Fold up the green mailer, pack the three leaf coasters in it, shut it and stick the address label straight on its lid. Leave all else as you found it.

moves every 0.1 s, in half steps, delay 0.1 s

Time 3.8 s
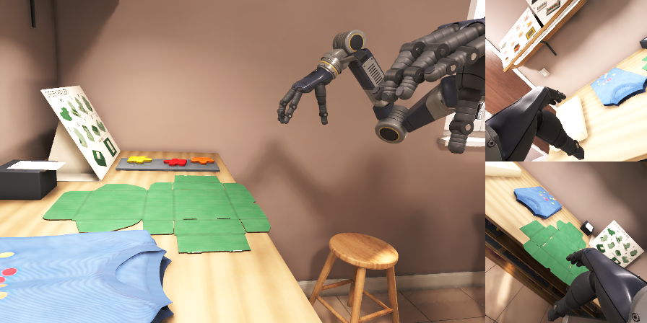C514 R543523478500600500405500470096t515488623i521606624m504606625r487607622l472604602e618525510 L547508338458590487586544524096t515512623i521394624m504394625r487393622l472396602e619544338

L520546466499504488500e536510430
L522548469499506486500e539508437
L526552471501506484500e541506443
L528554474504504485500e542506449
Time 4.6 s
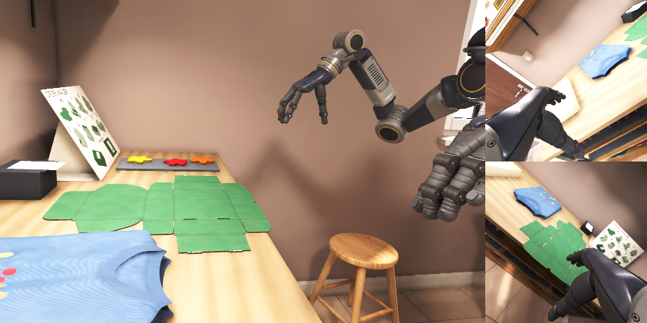C514 R543523478500600500405500470096t515488623i521606624m504606625r487607622l472604602e618525510 L558530326477597489595524519096t515512623i521394624m504394625r487393622l472396602e636548313

L529538489508502487500e534502478
L526534491506500488500e528502484
L523528494506500491500e525502487
L519520496505500494500e519500489
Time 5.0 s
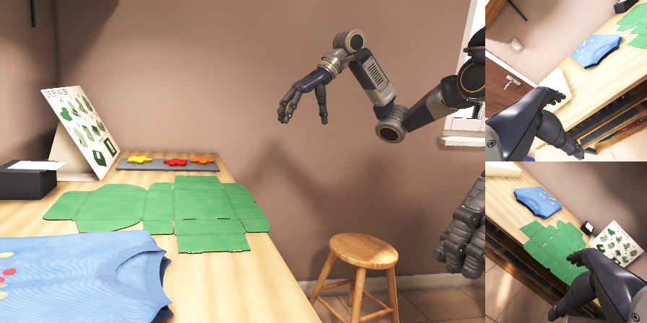C514 R543523478500600500405500470096t515488623i521606624m504606625r487607622l472604602e618525510 L565540323488599495597513519096t515512623i521394624m504394625r487393622l472396602e646549308

L516514495504500495500e514500492
L512510496502500496500e508500494
Le503500498
L503500500502500499500
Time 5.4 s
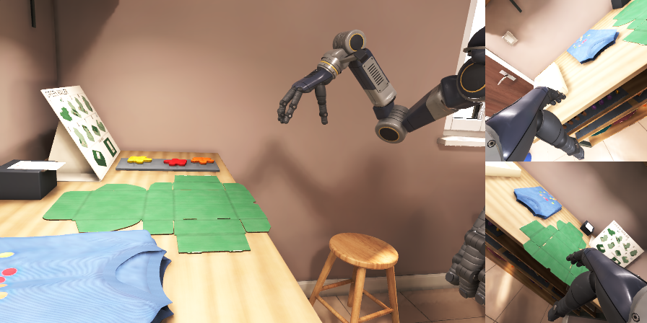C514 R543523478500600500405500470096t515488623i521606624m504606625r487607622l472604602e618525510 L567543323491600498598509519096t515512623i521394624m504394625r487393622l472396602e648550306

hold
hold
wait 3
L505498496
hold
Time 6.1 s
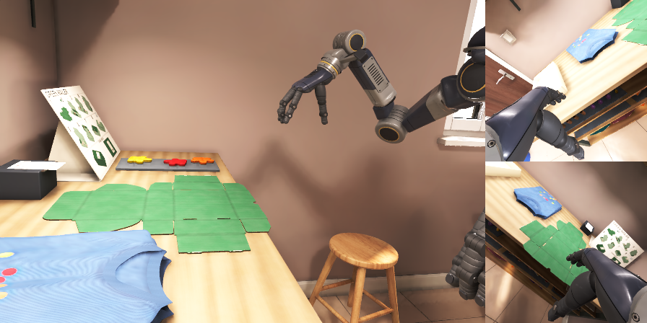C514 R543523478500600500405500470096t515488623i521606624m504606625r487607622l472604602e618525510 L567543323492600498598509519096t515512623i521394624m504394625r487393622l472396602e648549306

hold
hold
B501498500
B504492499
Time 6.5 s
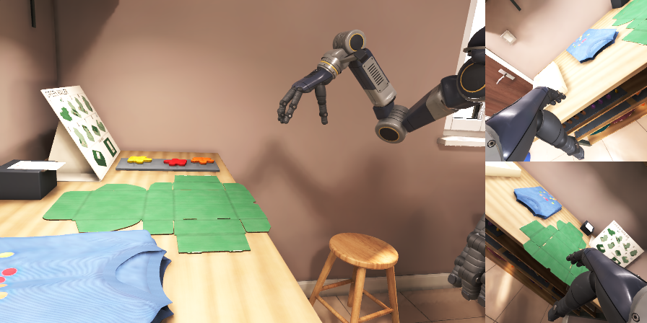C514 R543523478500600500405500470096t515488623i521606624m504606625r487607622l472604602e618525510 L568543323491600499598509519096t515512623i521394624m504394625r487393622l472396602e648549307

B509484497
B515475495
B519466494
B523459493
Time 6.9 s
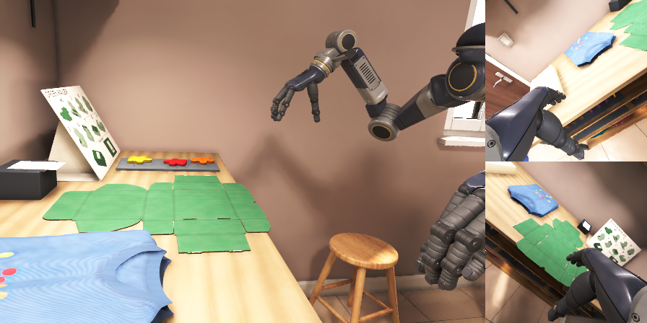C514 R535523488500600501404500471096t515488623i521606624m504606625r487607622l472604602e610525519 L558543332491600499598509518096t515512623i521394624m504394625r487393622l472396602e638549315

B526453492
B529448491
B531445491
B532444491
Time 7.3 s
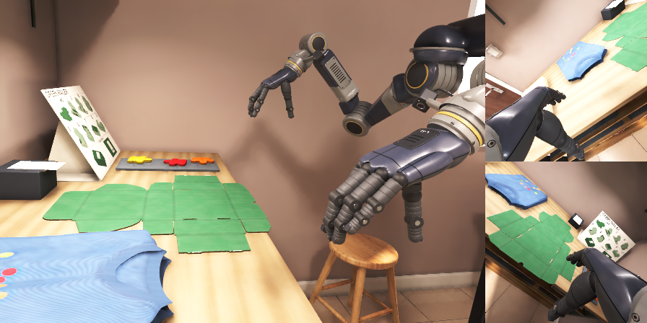C514 R518523510500600500403500474096t515488623i521606624m504606625r487607622l472604602e595525539 L537543354491600499598509515096t515512623i521394624m504394625r487393622l472396602e617549334

B532443490
B531444490
B530446491
B528450492
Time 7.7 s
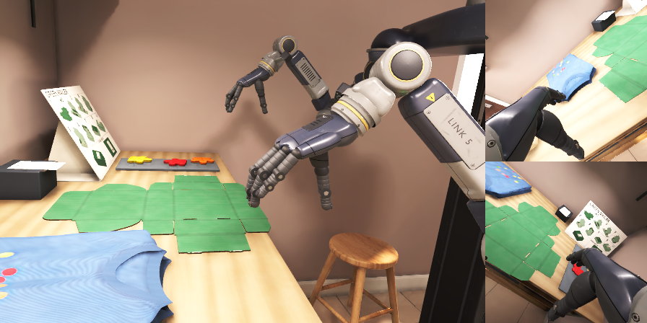C514 R503524532501600500403501477096t515488623i521606624m504606625r487607622l472604602e582525556 L517543375492600499599508513096t515512623i521394624m504394625r487393622l472396602e599549350

B524456493
B521463493
B517470494
B512479496
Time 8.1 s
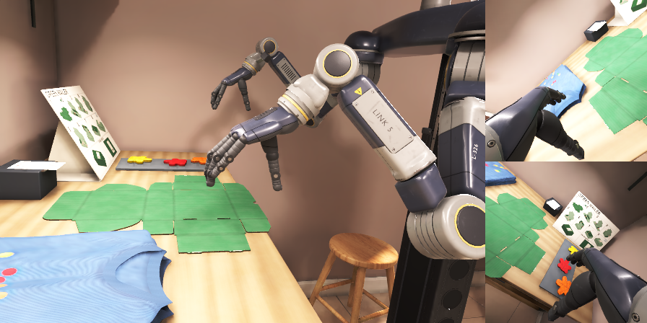C514 R489524552501600500402500479096t515488623i521606624m504606625r487607622l472604602e567525577 L500543395492600499599508510096t515512623i521394624m504394625r487393622l472396602e579550371

B507488498
hold
hold
hold
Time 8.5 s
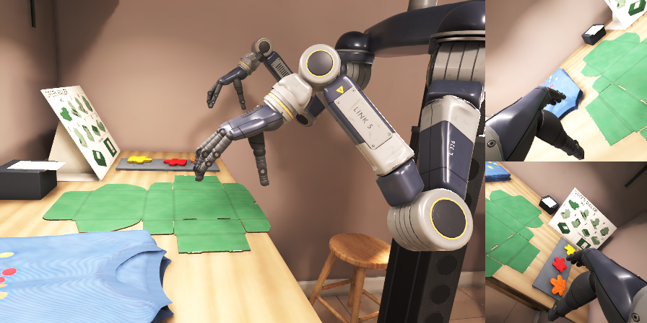C514 R487523555500600500402500479096t515488623i521606624m504606625r487607622l472604602e565525580 L498543398492600499599509510096t515512623i521394624m504394625r487393622l472396602e576550374

hold
hold
R498530467500498497500t500505501i500495501m500494500r500494500l500496502 L492510520499500496500t500495501i500505501m500506500r500506500l500504502
R496558429500494497500t500512501i500488501m500488500r500488500l500491505 L486520535501500492500t500489501i500512501m500512500r500512500l500509505
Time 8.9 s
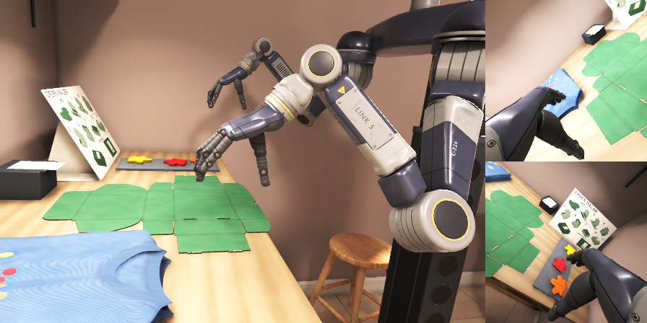C514 R487526552501600500402501479096t515489623i521604625m504605625r487605622l472603603e565527578 L497544399493600499599507510096t515511623i521396625m504395625r488395622l472397603e575549374

R493568416500494497500t500512501i500487501m500488500r500488500 L482524540501500492500t500488501i500513501m500512500r500512500
R495566417502494496500t500513500i500489500m500488500r500488500l501494503 L482524540501500492500t500487500i500511500m500512500r500512500l501506503
R496566419502494496500t500505500i500499500m500499500r500494500l501495502e487530472 L481526538501500492500t500495501i500501500m500501500r500506500l501505502
R491568420500494497500t501518500i500491500m500495500r500494500l501494502e486528473 L480528537500500490500t500482500i500509500m500505500r500506500l501506502
